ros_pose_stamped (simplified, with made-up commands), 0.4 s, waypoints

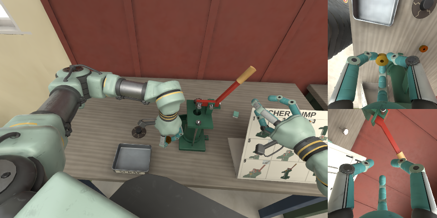R 532 -89 315, 77 63 -12, 9 8 99, 46, tips 0 -31 147, 27 15 146, -27 16 146. L 402 168 124, 0 0 -100, 46 89 0, 23, tips 0 20 146, 18 -10 146, -17 -9 146. Base. Head 26 48. Camera 97 34 674, 60 29 -75, 44 -90 0
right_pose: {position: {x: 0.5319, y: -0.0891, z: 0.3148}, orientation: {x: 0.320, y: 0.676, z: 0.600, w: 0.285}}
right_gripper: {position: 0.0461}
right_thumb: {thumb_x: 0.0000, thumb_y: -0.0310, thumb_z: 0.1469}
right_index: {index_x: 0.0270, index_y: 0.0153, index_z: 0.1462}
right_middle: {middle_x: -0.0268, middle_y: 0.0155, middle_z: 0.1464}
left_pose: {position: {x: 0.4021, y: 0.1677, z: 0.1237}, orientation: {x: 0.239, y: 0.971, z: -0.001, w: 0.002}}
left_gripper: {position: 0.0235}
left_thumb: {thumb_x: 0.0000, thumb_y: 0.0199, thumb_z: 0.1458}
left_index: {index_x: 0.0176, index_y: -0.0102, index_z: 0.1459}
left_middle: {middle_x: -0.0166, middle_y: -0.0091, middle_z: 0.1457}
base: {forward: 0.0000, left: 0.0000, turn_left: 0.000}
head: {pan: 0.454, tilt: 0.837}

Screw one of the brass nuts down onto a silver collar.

right_pose: {position: {x: 0.5318, y: -0.0891, z: 0.3148}, orientation: {x: 0.320, y: 0.676, z: 0.600, w: 0.285}}
right_gripper: {position: 0.0464}
right_thumb: {thumb_x: 0.0000, thumb_y: -0.0310, thumb_z: 0.1470}
right_index: {index_x: 0.0270, index_y: 0.0152, index_z: 0.1462}
right_middle: {middle_x: -0.0269, middle_y: 0.0155, middle_z: 0.1466}
left_pose: {position: {x: 0.4402, y: 0.1422, z: 0.2208}, orientation: {x: 0.239, y: 0.971, z: -0.001, w: -0.001}}
left_gripper: {position: 0.0082}
left_thumb: {thumb_x: 0.0000, thumb_y: 0.0089, thumb_z: 0.1408}
left_index: {index_x: 0.0032, index_y: -0.0018, index_z: 0.1380}
left_middle: {middle_x: -0.0016, middle_y: -0.0021, middle_z: 0.1377}
base: {forward: 0.0001, left: 0.0000, turn_left: 0.000}
